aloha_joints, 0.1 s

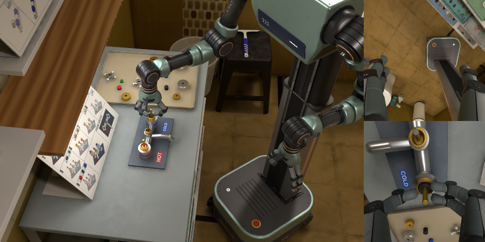R joints 12 4 83 4 -95 44, 485 -267 929, 0 0 -100, 72 -70 0, 20, tips 0 -19 130, 12 18 131, -12 18 131. L joints -32 6 130 7 -98 91, 243 249 967, -1 -2 -100, -7 -100 2, 126, tips 0 75 145, 12 -74 147, -12 -74 147. Torso joints 924. Base. Camera 996 778 2244, -34 -55 -76, -84 54 -1
[-0.556, 0.112, 2.269, 0.114, -1.716, 1.580, 1.00, 0.000, 0.075, 0.145, 0.012, -0.074, 0.147, -0.012, -0.074, 0.147, 0.211, 0.074, 1.444, 0.072, -1.651, 0.764, 0.16, 0.000, -0.019, 0.130, 0.012, 0.018, 0.131, -0.012, 0.018, 0.131, 0.924, 0.000, 0.000, 0.000]

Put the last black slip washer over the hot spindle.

[-0.557, 0.109, 2.271, 0.111, -1.716, 1.579, 1.00, 0.000, 0.075, 0.145, 0.012, -0.074, 0.147, -0.012, -0.074, 0.147, 0.175, 0.118, 1.516, 0.116, -1.689, 0.679, 0.16, 0.000, -0.019, 0.130, 0.012, 0.018, 0.130, -0.012, 0.018, 0.130, 0.924, 0.000, 0.000, 0.000]
